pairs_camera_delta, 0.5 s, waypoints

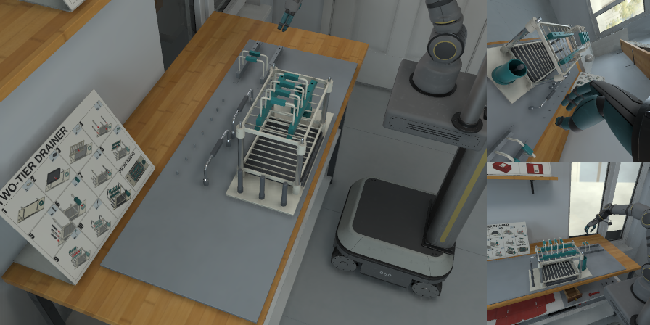R 124 -424 1553, -32 55 77, -36 68 -63, 21, tips 13 22 105, 20 56 105, 6 56 105. Base. Camera 1141, 0 -67 -74

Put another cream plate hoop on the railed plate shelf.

position x=-57 y=-17 z=+125 rotation rx=+0.2 ry=+0.0 rz=+0.2 grip=+1 thumb thumb_x=+0 thumb_y=+0 thumb_z=+0 index index_x=+0 index_y=+0 index_z=+0 middle middle_x=+0 middle_y=+0 middle_z=+0 | base forward=+0 left=+0 turn_left=+0.0
